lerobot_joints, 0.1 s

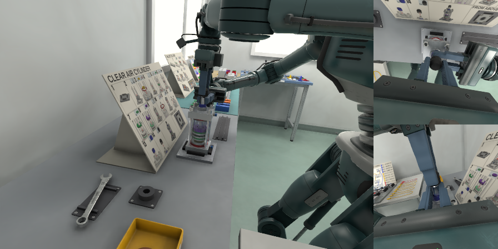R joints 37 49 -60 96 -23 43 -103, 448 -68 966, 12 99 0, 99 -12 0, 15. L joints 90 2 -87 80 88 -93 -112, 448 -65 999, 1 0 -100, -17 -99 -1, 27. Torso joints 417. Base. Camera 376 608 1143, 16 -92 -37, -98 -20 7
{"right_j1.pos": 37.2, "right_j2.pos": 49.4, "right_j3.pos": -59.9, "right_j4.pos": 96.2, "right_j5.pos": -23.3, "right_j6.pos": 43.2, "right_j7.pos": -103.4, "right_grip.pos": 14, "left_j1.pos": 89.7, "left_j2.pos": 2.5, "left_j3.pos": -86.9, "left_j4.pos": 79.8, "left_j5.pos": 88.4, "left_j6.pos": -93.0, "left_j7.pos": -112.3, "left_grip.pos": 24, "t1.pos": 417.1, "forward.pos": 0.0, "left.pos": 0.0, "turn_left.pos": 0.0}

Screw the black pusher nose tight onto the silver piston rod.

{"right_j1.pos": 37.4, "right_j2.pos": 49.4, "right_j3.pos": -60.1, "right_j4.pos": 96.4, "right_j5.pos": -23.5, "right_j6.pos": 43.0, "right_j7.pos": -103.1, "right_grip.pos": 0, "left_j1.pos": 89.9, "left_j2.pos": 2.3, "left_j3.pos": -87.2, "left_j4.pos": 79.8, "left_j5.pos": 88.8, "left_j6.pos": -93.1, "left_j7.pos": -141.2, "left_grip.pos": 0, "t1.pos": 417.3, "forward.pos": 0.0, "left.pos": 0.0, "turn_left.pos": 0.0}
